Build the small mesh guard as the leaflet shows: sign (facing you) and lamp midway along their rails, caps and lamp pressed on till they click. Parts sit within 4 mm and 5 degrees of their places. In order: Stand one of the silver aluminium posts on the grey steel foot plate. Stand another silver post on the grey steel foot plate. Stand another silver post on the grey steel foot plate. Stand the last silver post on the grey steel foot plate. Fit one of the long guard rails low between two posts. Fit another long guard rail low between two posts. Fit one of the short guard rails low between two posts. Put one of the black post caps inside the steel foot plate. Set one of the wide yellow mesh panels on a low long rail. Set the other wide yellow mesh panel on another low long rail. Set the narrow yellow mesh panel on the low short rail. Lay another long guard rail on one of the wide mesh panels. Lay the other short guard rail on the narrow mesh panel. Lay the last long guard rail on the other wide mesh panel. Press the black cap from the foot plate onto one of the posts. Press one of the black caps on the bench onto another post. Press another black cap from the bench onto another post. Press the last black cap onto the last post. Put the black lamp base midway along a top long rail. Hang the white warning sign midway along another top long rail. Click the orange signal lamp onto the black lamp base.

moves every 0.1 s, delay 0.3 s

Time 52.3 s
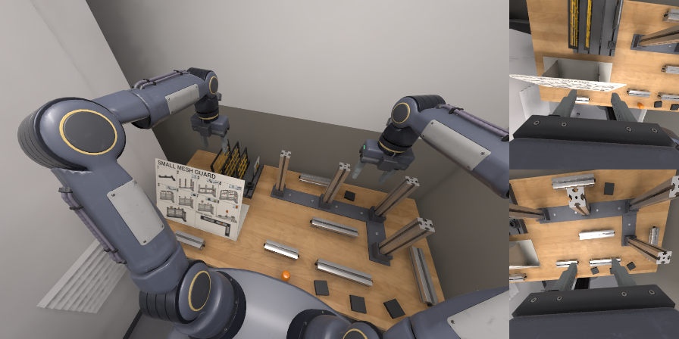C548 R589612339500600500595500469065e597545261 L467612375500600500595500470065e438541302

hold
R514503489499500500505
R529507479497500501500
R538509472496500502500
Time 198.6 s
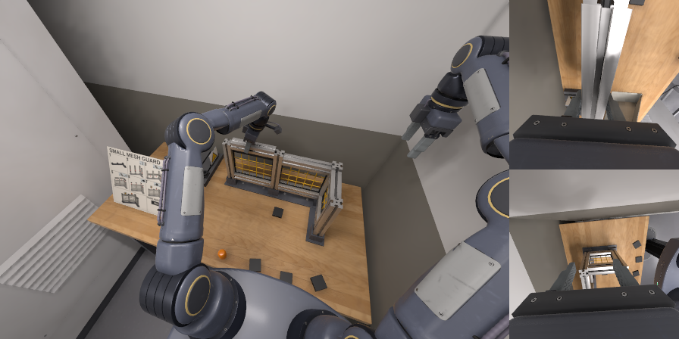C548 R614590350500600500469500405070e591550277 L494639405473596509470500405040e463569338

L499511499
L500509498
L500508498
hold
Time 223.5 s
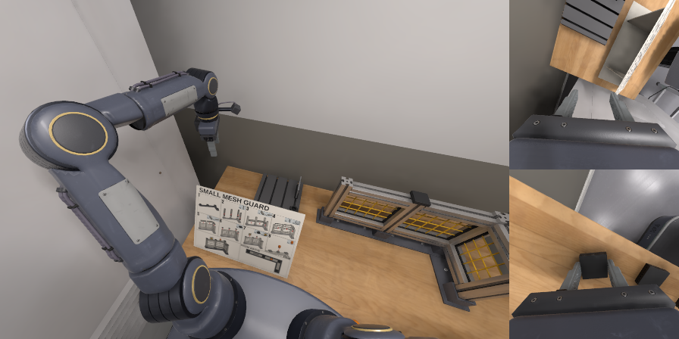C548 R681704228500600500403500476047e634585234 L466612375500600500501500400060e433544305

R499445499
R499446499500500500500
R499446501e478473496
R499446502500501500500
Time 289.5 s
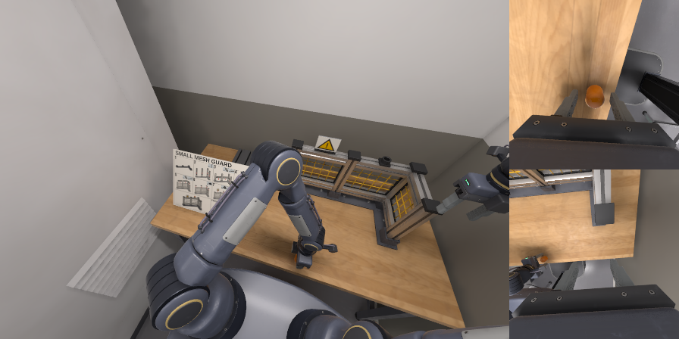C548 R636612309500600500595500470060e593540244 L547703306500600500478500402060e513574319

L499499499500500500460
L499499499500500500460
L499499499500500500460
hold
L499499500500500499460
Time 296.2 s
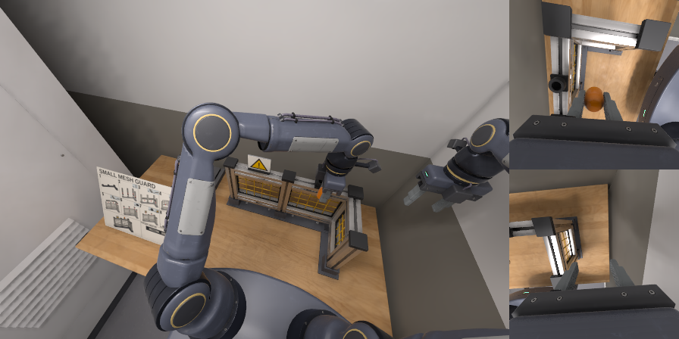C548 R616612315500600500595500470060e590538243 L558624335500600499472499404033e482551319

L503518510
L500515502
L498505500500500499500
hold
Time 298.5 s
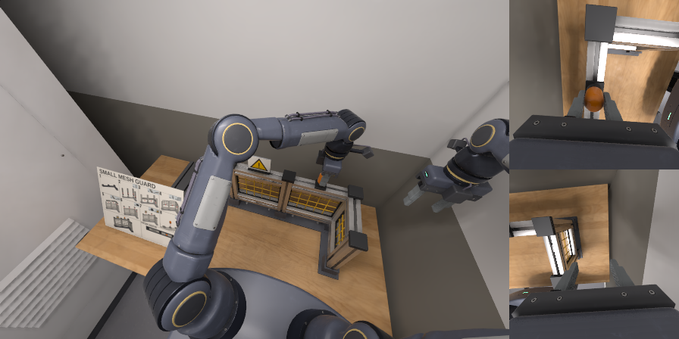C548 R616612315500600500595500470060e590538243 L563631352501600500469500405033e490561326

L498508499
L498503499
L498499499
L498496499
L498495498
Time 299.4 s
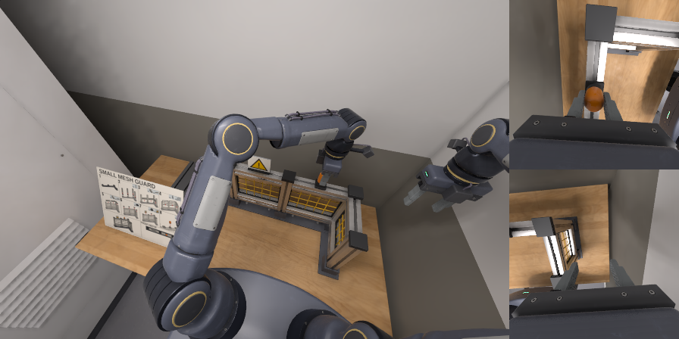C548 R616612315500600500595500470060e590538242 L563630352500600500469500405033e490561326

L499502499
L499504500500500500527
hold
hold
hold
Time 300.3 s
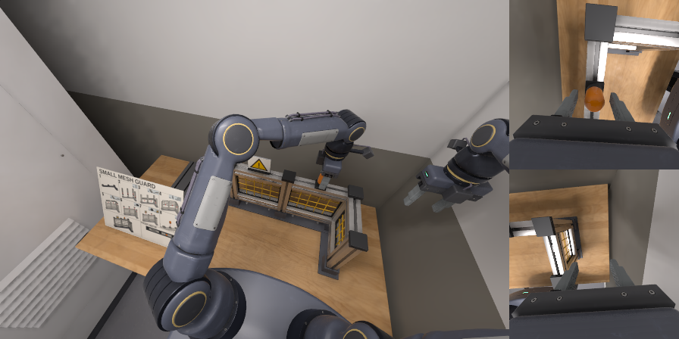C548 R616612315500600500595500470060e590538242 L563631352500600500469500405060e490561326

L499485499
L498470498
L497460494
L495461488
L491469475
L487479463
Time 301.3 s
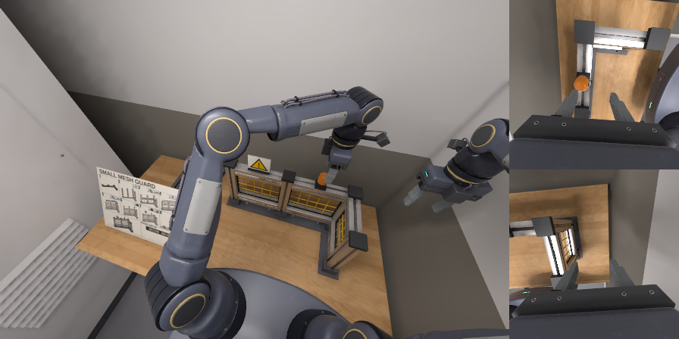C548 R616612315500600500595500470060e590538242 L560611342500600500469500405060e484552318

L487489465
L490491473
L494495486
hold
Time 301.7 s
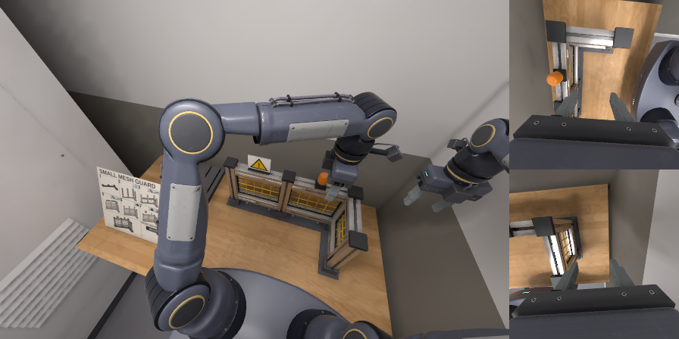C548 R616612315500600500595500470060e590538243 L554606324500600500469500405060e476544311

L499500499500500500500
hold
hold
hold
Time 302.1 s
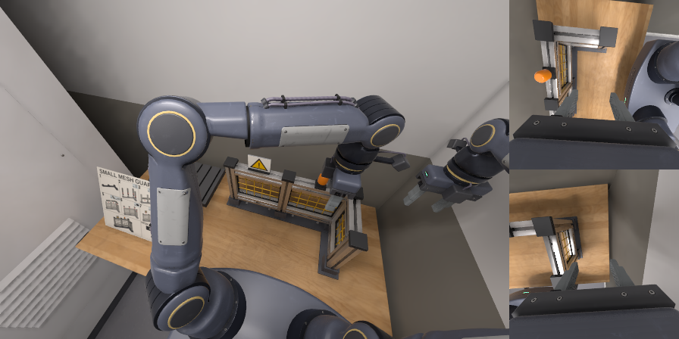C548 R616612315500600500595500470060e590538243 L552603317500600500469500405060e473542308

hold
hold
hold
hold
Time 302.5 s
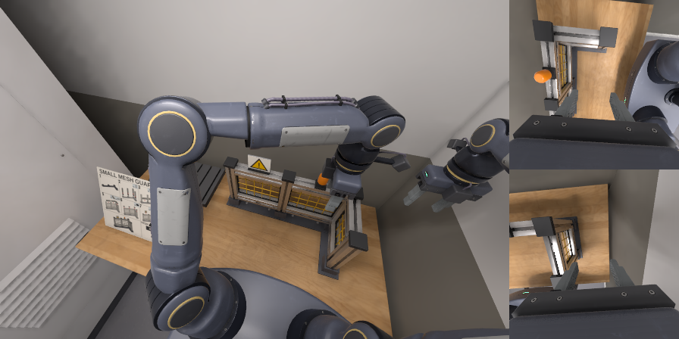C548 R616612315500600500595500470060e590538243 L552604317500600500469500405060e473542308

hold
hold
hold
hold
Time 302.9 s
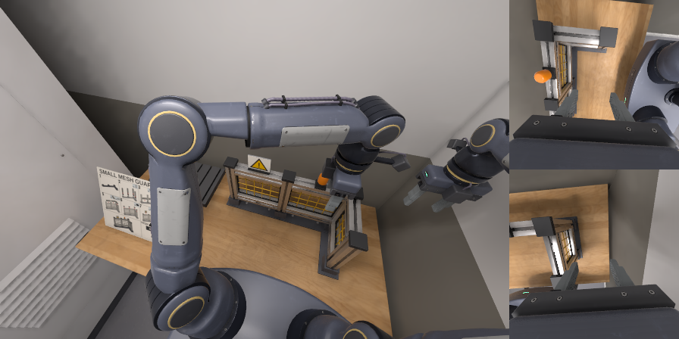C548 R616612315500600500595500470060e590538243 L552604317500600500469500405060e473542308

done
